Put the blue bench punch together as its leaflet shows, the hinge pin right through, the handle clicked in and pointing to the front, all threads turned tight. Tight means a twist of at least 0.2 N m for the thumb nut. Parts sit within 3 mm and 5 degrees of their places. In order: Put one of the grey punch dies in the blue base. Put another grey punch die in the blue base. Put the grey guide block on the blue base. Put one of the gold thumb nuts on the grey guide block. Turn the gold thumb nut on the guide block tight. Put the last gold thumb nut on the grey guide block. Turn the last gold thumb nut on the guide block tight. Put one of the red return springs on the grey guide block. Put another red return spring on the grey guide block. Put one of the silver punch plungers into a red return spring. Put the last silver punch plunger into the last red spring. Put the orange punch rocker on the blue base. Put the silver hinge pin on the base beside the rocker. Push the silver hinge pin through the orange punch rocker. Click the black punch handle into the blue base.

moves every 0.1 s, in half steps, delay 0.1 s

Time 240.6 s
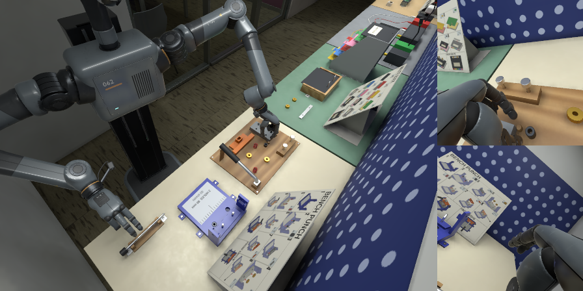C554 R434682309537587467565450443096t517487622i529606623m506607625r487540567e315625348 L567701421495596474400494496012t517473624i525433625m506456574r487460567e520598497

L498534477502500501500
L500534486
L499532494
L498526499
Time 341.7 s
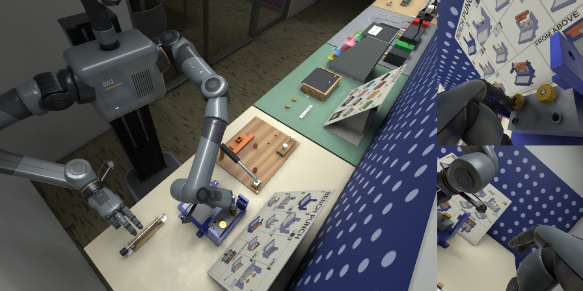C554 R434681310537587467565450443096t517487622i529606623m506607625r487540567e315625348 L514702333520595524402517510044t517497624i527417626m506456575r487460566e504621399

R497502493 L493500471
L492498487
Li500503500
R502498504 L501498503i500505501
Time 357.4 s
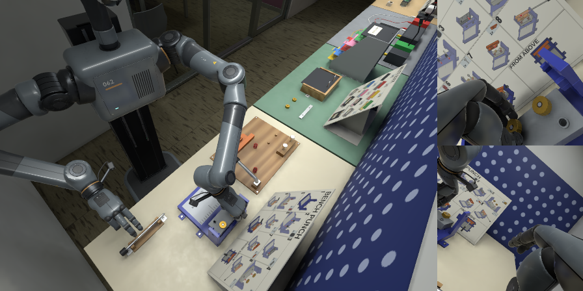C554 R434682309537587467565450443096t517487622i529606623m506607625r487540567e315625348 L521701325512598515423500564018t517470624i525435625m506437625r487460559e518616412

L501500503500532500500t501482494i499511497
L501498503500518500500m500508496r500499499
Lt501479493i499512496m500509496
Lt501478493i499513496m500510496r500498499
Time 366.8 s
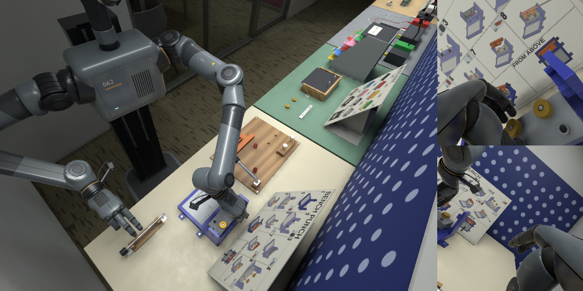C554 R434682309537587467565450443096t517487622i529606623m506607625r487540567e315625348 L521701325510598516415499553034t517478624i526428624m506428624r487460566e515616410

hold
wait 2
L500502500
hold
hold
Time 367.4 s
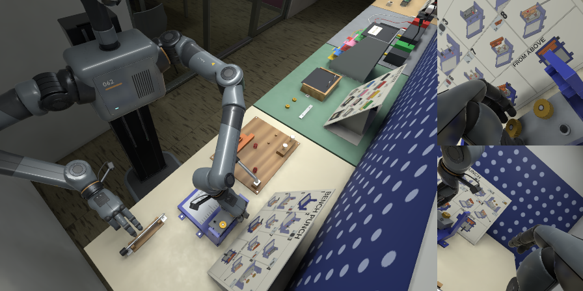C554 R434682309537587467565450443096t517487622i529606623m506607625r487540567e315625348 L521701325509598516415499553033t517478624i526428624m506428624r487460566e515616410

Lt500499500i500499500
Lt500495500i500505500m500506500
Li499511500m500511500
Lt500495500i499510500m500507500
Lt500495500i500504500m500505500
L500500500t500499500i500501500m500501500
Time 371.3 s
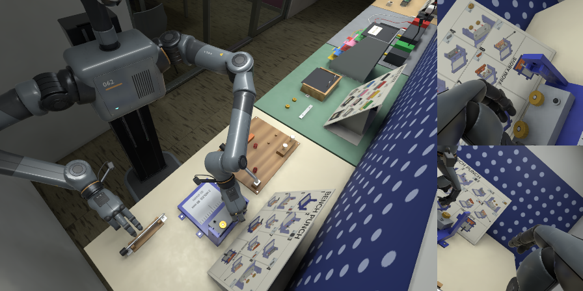C554 R434682309537587467565450443096t517487622i529606623m506607625r487540567e315625348 L521696325517598508457500591041t517484624i526427624m506426625r487460567e524612422

hold
L500500500
Lt499500500i500498501m500502499
Lt499508501i501490502m500512493
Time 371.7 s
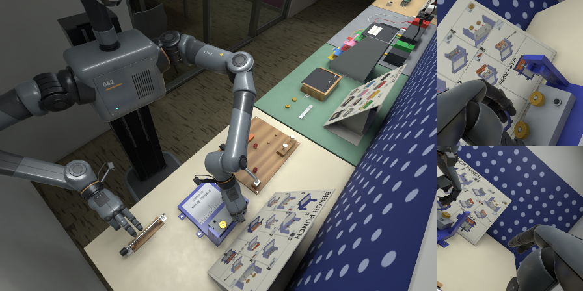C554 R434682309537587467565450443096t517487622i529606623m506607625r487540567e315625348 L521696325517598508457500590037t517480624i526427624m506427625r487460567e524612422

Lt499520501i502478502m500524478
Lt500526499i502476499m500527460
Lt500525497i502479497m500517462
Lm500506477
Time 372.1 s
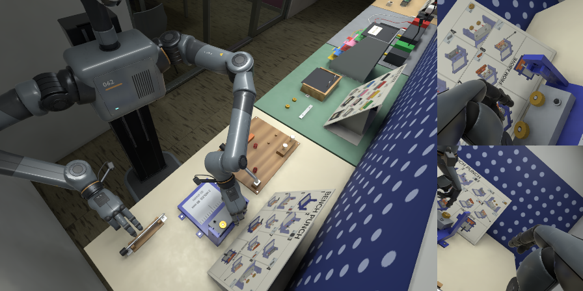C554 R434682309537587467565450443096t517487622i529606623m506607625r487540567e315625348 L521696325517598508457500590056t516502624i528403626m506455593r487460567e524612422

Lm500500489
hold
hold
hold
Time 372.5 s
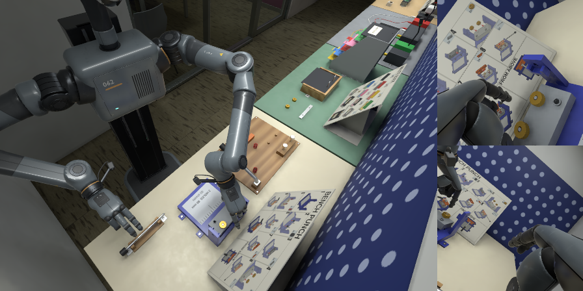C554 R434682309537587467565450443096t517487622i529606623m506607625r487540567e315625348 L521696325517598508457500590071t516513622i529395624m506456575r487460567e524612422

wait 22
L506476516494488501500t500490502i499508501
L514452533488472504500t501484502i499514501
L520440549481458507500t500483501i498515501
L526440562477448509500t500488500i499512500
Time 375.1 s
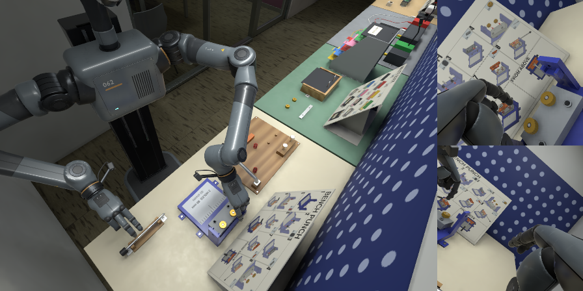C554 R434682309537587467565450442096t517487622i529606623m506607625r487540567e315625348 L523691328515599505449503586058t517504624i528403625m506456575r487460567e526609426

L529444569475444510500t500489500i499512500
L529450569475442510500t500487500i499512500
L529456569475440510500t500486500i499512500
L530462570476440511500i499512500
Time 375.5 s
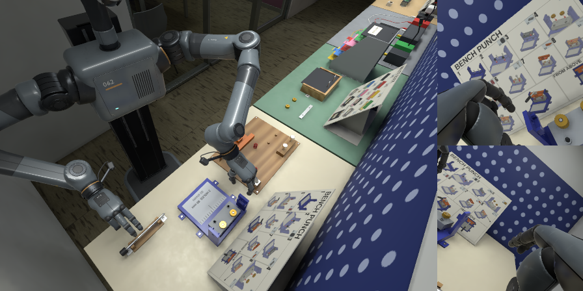C554 R434682309537587467565450443096t517487622i529606623m506607625r487540567e315625348 L528679342509599491419513557034t517488624i527419625m506456575r487460567e530603440

L529466572476442511500t500493500i499505500
L531472573475442510500t500505500
L531480573475442510500t500495499i499509498m500500498r500500499
L533488574476442511500t500499500i500502500m500500499r500500501
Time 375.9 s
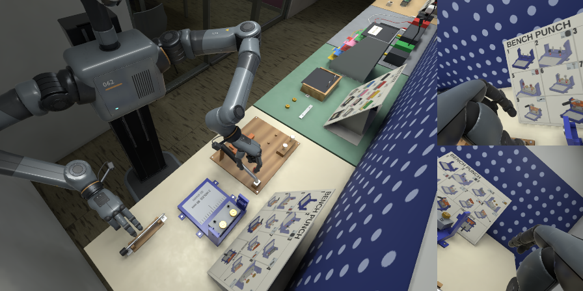C554 R434682309537587467565450443096t517487622i529606623m506607625r487540567e315625348 L536670358510596473401513509022t517481624i526428625m506456575r487460567e532600453

L532496576476440511500t501493499i500505499r500500499
L532506576475440510500t501485497i499512497m500500498r500500498
L532522576475440510500t500499500i500498500m500500501r500501500
L533542574476442511500t499504501r500500501
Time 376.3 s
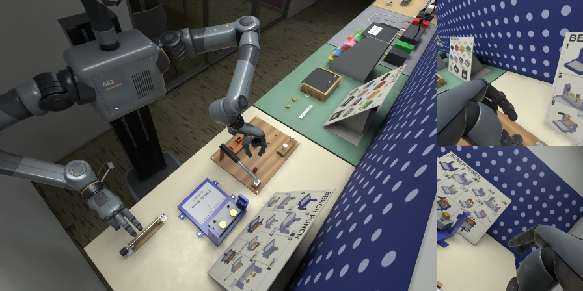C554 R434682309537587467565450443096t517487622i529606623m506607625r487540567e315625348 L543670374517590461406503465006t517470622i525440623m506456573r487460565e532600464

L527566565479448510500i501491502
L519586551481456507500e504526498
L506600528488468504500t500501500
L496600507492480502500
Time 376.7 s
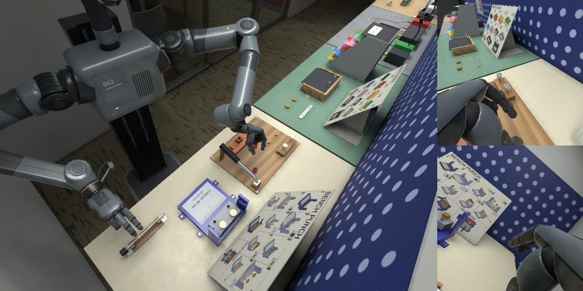C554 R434681309537587467565450443096t517487622i529606623m506607625r487540567e315625348 L548685386528585455425489434017t516477624i526431625m506456575r487460567e532605469

L489586495496490502500
L488564492499496502500
L492534495
hold
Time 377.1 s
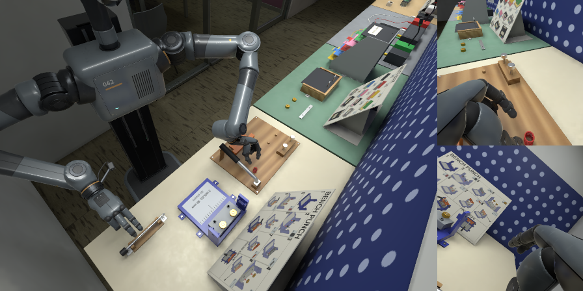C554 R434682309537587467565450442096t517487622i529606623m506607625r487540567e315625348 L546701386529584455430487430016t516476623i526431625m506456575r487460567e534614461

hold
hold
L507508486500498500500
L513516473
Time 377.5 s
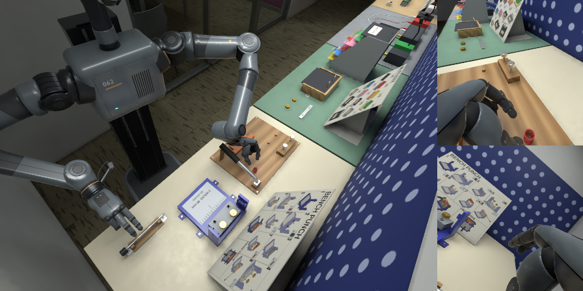C554 R434682309537587467565450443096t517487622i529606623m506607625r487540567e315625348 L546702385529584455430487430016t516476623i526431625m506456575r487460567e534615461

L511526472
L509528479
L507528490498500499500
L502526497
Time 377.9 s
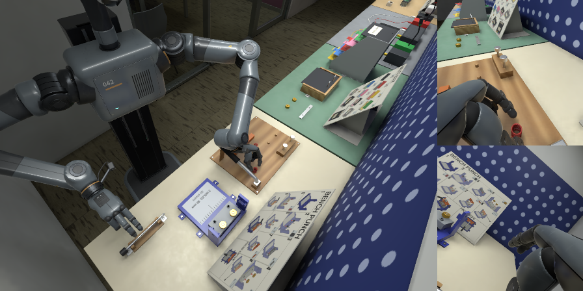C554 R434682309537587467565450442096t517487622i529606623m506607625r487540567e315625348 L548707380530584455431487429016t517476623i526431625m506456575r487460567e534618455

L500516500
L499506502
hold
hold
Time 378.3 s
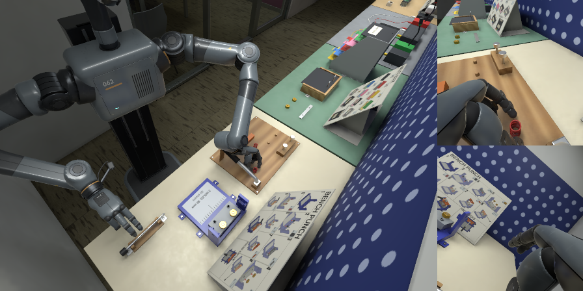C554 R434682309537587467565450443096t517487622i529606623m506607625r487540567e315625348 L549710380530584454431486429016t517476623i526431625m506456575r487460567e533621454

Lt500497500i500502500
Lt500495500i499505500
hold
Lt500496500i499505500
Lt500496500i499505500
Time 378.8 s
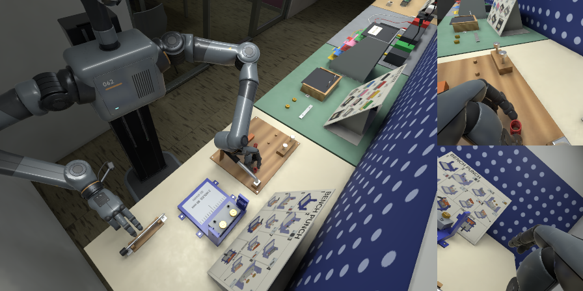C554 R434682309537587467565450443096t517487622i529606623m506607625r487540567e315625348 L549710380530584455431486429011t517472623i525435625m506456575r487460567e533621454

Lt500496500i499505500
Lt500496500i499505500
Lt501498499i500503499
Lt501494498i499506497m500500498r500500498
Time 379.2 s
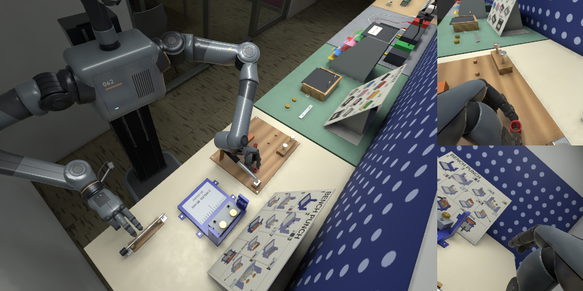C554 R434682309537587467565450443096t517487622i529606623m506607625r487540567e315625348 L549710380530584454431486429006t516470624i525439625m506456575r487460567e533621454

Lt501490497i499510496m500500497r500500497
L500496500
L498474499m500500497r500500497
L498448496t502490497m500500497r500500497
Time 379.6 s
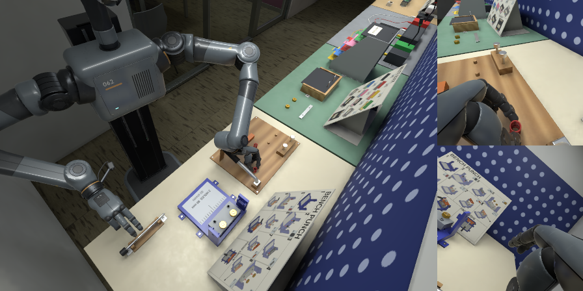C554 R434682309537587467565450443096t517487622i529606623m506607625r487540567e315625348 L548710380530584455431486429004t515469623i525440624m506456572r487460564e533620454

L492426487500500500500m500500497
L484414477t503491498m500500497r500500497
L471416460500498500500
L460428445m500500497r500499497
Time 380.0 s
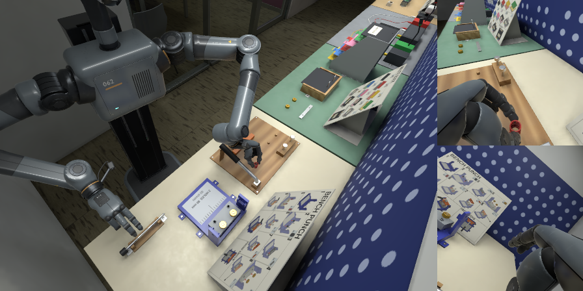C554 R434682309537587467565450443096t517487622i529606623m506607625r487540567e315625348 L546693376530584454431486429004t516468623i525440625m506456568r487460560e534614456

L450444434500496500500
L447460427m500500497r500499498
L442472421500498500500e481502413
L440484420500498500500e474508409
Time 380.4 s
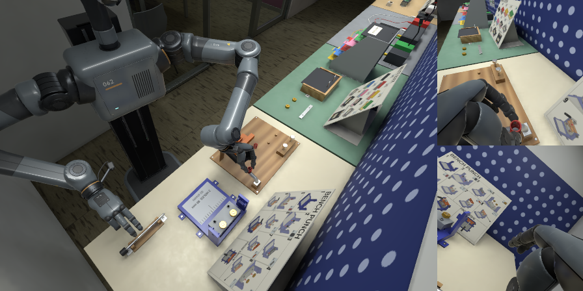C554 R434682309537587467565450443096t517487622i529606623m506607625r487540567e315625348 L537683364531584455432486428004t516469623i525440625m506456566r487459558e532612444

L438494419500496500500m500499498r500499499e466512406
L439502422500496500500e459516413
L439510422
L440516420500498500500
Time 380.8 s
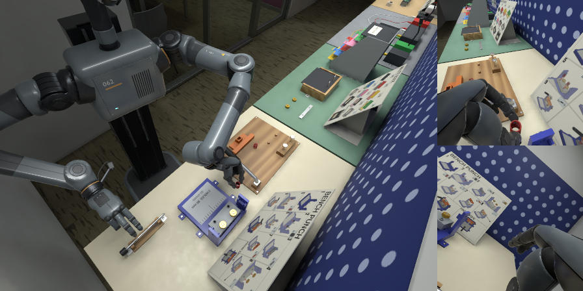C554 R434682309537587467565450443096t517487622i529606623m506607625r487540567e315625348 L524681346532584456434486426005t516469623i525440625m506455563r486458557e525614424

L442522421
L441528426498498499500
L445536430498498499500
L451544437498498499500
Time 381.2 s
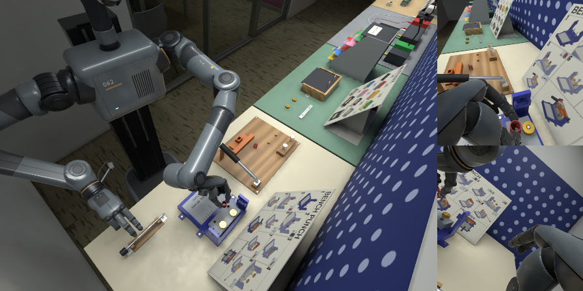C554 R434682309537587467565450442096t517487622i529606623m506607625r487540567e315625348 L509687327533584457436487424005t516469623i525440625m506455563r486457557e512620406

L466546454
L480542472497500501500
L493526488
hold
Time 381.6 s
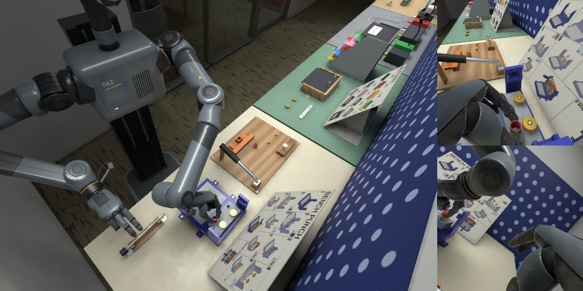C554 R434682309537587467565450442096t517487622i529606623m506607625r487540567e315625348 L503696318534584457437487424005t516469623i525440625m506455563r486457557e499626397

L502500501500500500500
hold
hold
L500504500
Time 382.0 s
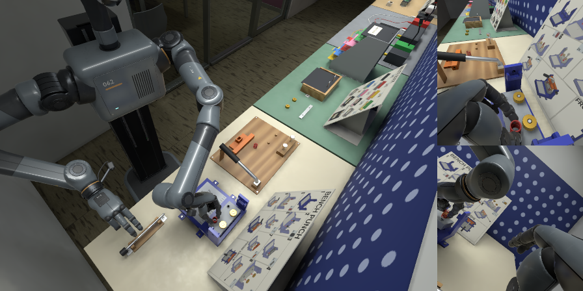C554 R434682309537587467565450443096t517487622i529606623m506607625r487540567e315625348 L503696318534584457437487423005t516469623i525440625m506455563r486457557e498627396

L499508502
L499510502
L500510500
L500510500
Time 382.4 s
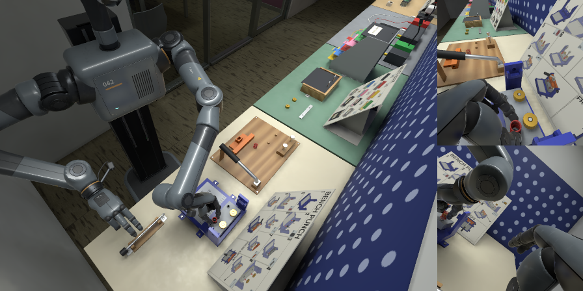C554 R434682309537587467565450443096t517487622i529606623m506607625r487540567e315625348 L503698318534584457437486424005t516469623i525440625m506455563r486457557e498628396

L500508500
L500504500
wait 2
Lt501495499i499505499
Lt500501500i500501500
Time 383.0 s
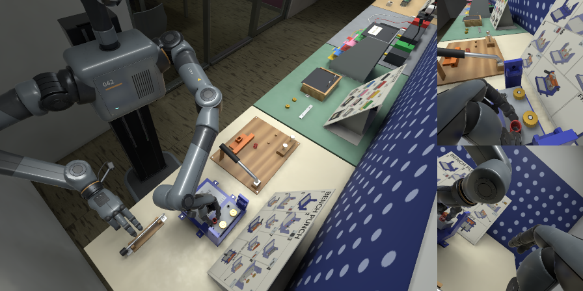C554 R434682309537587467565450443096t517487622i529606623m506607625r487540567e315625348 L503699318534584457437486424005t516469623i525440625m506455563r486457557e497628396

Li500499500
Lt500502500i500499500
Lt500502500i500498500
Lt500503500i500497500
Lt501504500i501495500m500501504r500501504
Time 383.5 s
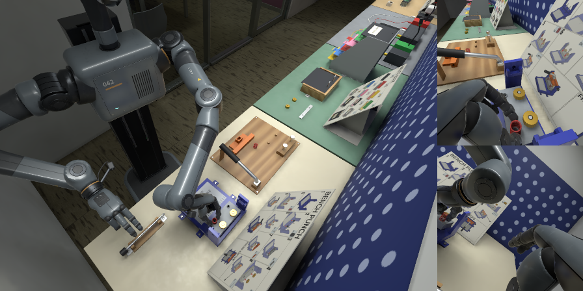C554 R434682309537587467565450443096t517487622i529606623m506607625r487540567e315625348 L503699318534584457437486424008t516471623i525438625m506455563r486457557e497628396

Lm500502507r500502506
Lm500501508r500502507
Lm500500507r500501505
L502488504i500499500m500499505r500500504
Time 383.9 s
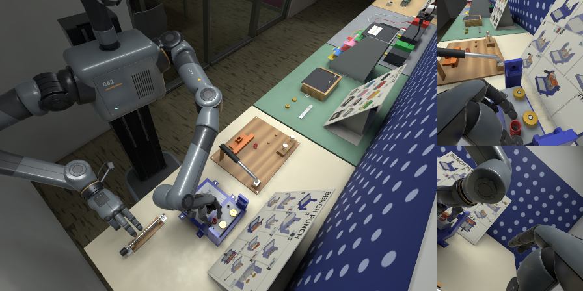C554 R434682309537587467565450443096t517487622i529606623m506607625r487540567e315625348 L503699318534584457437486424013t517475623i525433625m506457569r487459562e497628396

L506466513
L517454535502498501500m500500502r500500502
L533460567502496504500
L544472589504494505500
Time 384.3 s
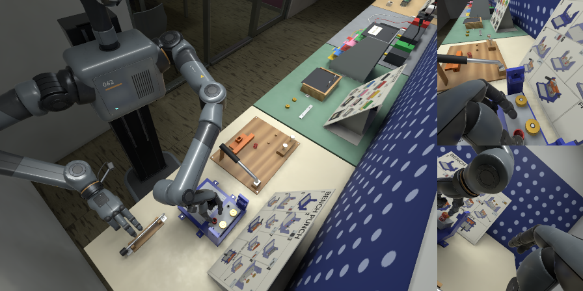C554 R434682309537587467565450442096t517487622i529606623m506607625r487540567e315625348 L504694322534584458437487423014t517475623i525432625m506456574r487460566e502625399

L549480597505494503500e577484572
L548486598505494503500e567478573
L546488597507494504500e557466571
L546490597507494504500e553466576
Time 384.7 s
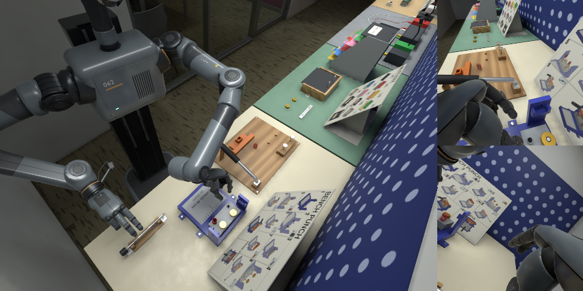C554 R434682309537587467565450443096t517487622i529606623m506607625r487540567e315625348 L512689339533586460440486421014t517475623i525432625m506456575r487460567e519620414

L546492597505494503500
L548496598507494504500
L548496598507494504500
L548500598504494505500
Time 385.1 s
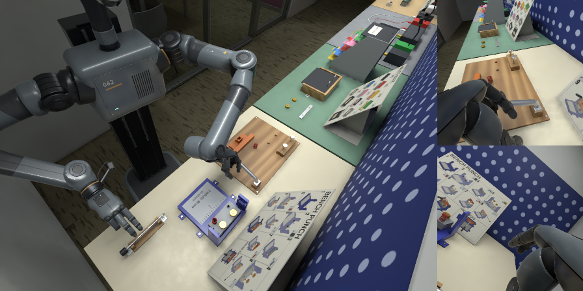C554 R434682309537587467565450443096t517487622i529606623m506607625r487540567e315625348 L522687360532588464443487419014t517475623i525432625m506456575r487460567e529614431

L546502597504494505500
L546504597507494504500
L546506597507494504500
L545510596505494503500
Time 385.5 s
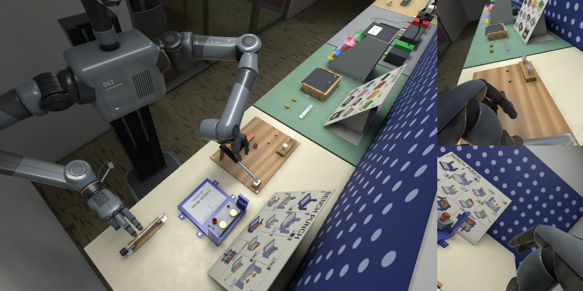C554 R434682309537587467565450443096t517487622i529606623m506607625r487540567e315625348 L532687381530590468447488416014t517475623i525432625m506456575r487460567e533610452

L546516595505494503500
L544524593505496503500
L541534587505496503500
L535544571503496502500
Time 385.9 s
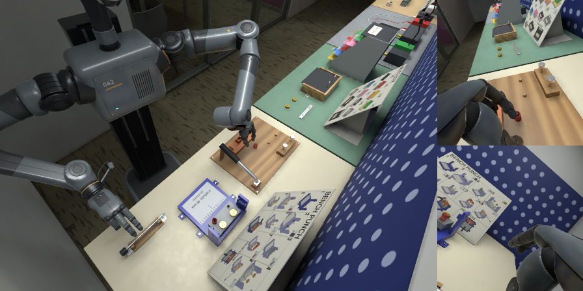C554 R434682309537587467565450443096t517487622i529606623m506607625r487540567e315625348 L543691405528592473451490414014t517475623i525432625m506456575r487460567e532606471

R500500500 L523548546
L511538524502498501500
hold
L500504500
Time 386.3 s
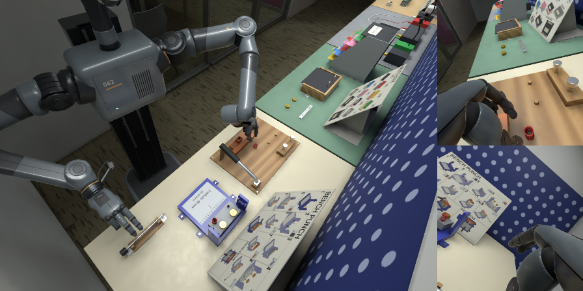C554 R434681309537587467565450443096t517487622i529606623m506607625r487540567e315625348 L548700416528593475453490412014t517475623i525432625m506456575r487460567e530607478

hold
hold
L512510493t500502500i500499500
L522524485
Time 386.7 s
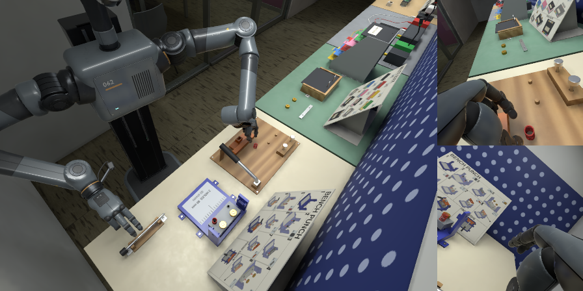C554 R434682309537587467565450443096t517487622i529606623m506607625r487540567e315625348 L548700416528593475453491412014t517475623i525432625m506456575r487460567e531608478

L519532486i500499500
L513532492
L508530496
L503526499
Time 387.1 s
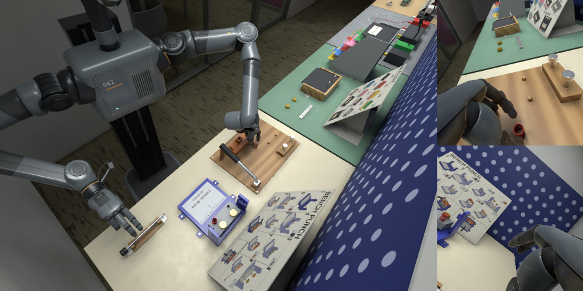C554 R434682309537587467565450443096t517487622i529606623m506607625r487540567e315625348 L552706414527593475453491412017t517477623i526431625m506456575r487460567e532611474

L500516500
hold
hold
hold
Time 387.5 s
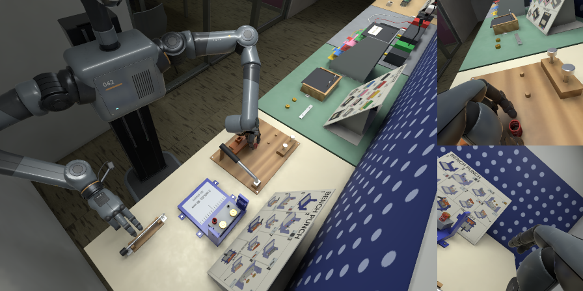C554 R434682309537587467565450443096t517487622i529606623m506607625r487540567e315625348 L552710413528593475453491412017t517477623i526431625m506456575r487460567e532613472

Lt500495500i499506500
hold
Li499506500
Lt500496500i499506500
Li499506500
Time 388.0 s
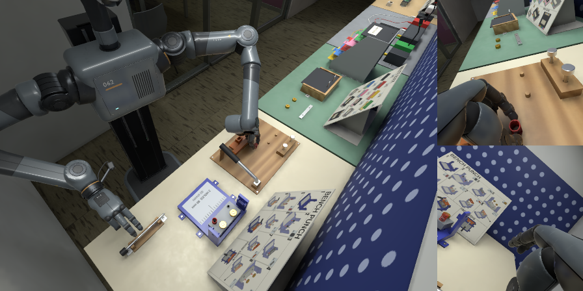C554 R434682309537587467565450443096t517487622i529606623m506607625r487540567e315625348 L552710413528593475453491412009t517472623i525437625m506456575r487460567e532613472

Lt500496500i499506499
Lt501499500i500504499
Lt501494498i500506497m500500498r500500498
Lt501490497i499509496m500500497r500500497
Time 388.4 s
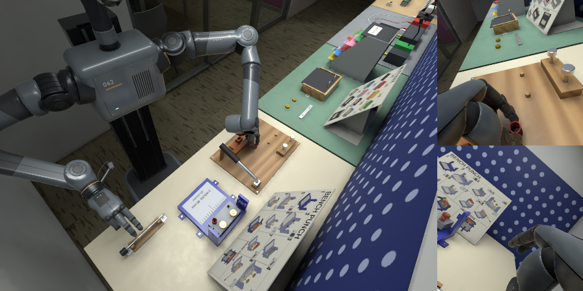C554 R434682309537587467565450443096t517487622i529606623m506607625r487540567e315625348 L552710413528593475453491412006t516471624i525441625m506456575r487460567e532613472

Lt501489497i499510496
L498486499m500500497r500500497
L498460496m500500497r500500497
L493436486m500500497
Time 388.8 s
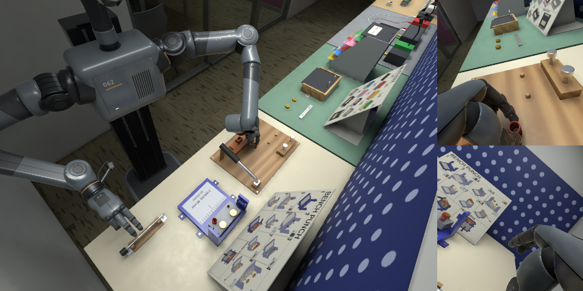C554 R434682309537587467565450443096t517487622i529606623m506607625r487540567e315625348 L552709413528593475453491412005t516470623i525442624m506456572r487460563e532613473

L483424467t503490498m500500497r500500497
L476428446
L467442426m500500497r500499497
L462460413500498500500
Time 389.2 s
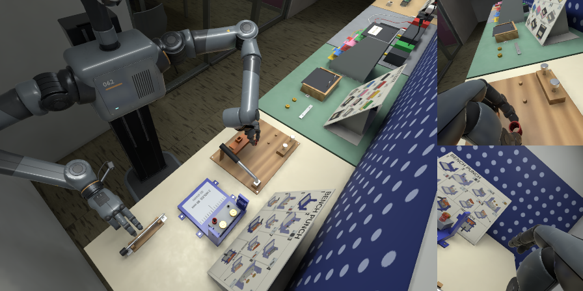C554 R434681309537587467565450443096t517487622i529606623m506607625r487540567e315625348 L548693405528593475453490412005t516470623i525441625m506456568r487460560e532608472

L458472408m500500497r500499498
L458484408
L457490405
L456496407500498500500m500499499r500499499e487514400
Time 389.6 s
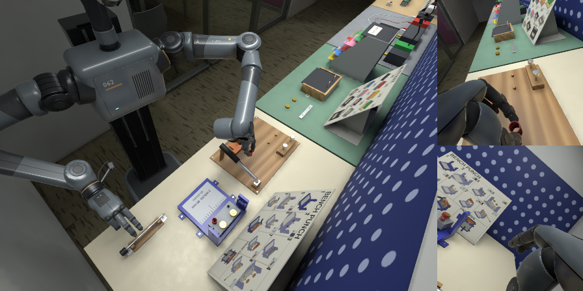C554 R434682309537587467565450443096t517487622i529606623m506607625r487540567e315625348 L539687385528593476454491412005t516470623i525441625m506456565r487458557e533611455

L457500405e480514403
L457504405
L456508407e466512406
L455512408498500499500e454504405
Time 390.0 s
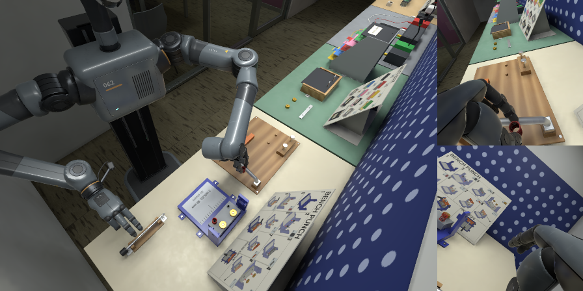C554 R434682309537587467565450442096t517487622i529606623m506607625r487540567e315625348 L530688364528593476455491411005t516470623i525441625m506455564r486457557e529615433

L458516408
L458520408
L458522410
L464524424498498499500
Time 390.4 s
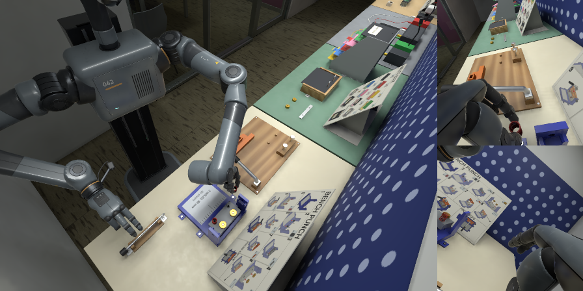C554 R434682309537587467565450443096t517487622i529606623m506607625r487540567e315625348 L521692344528593477455491411005t516470623i525441625m506455564r486457557e518618413

L474524442
L485518464
L494508487
hold
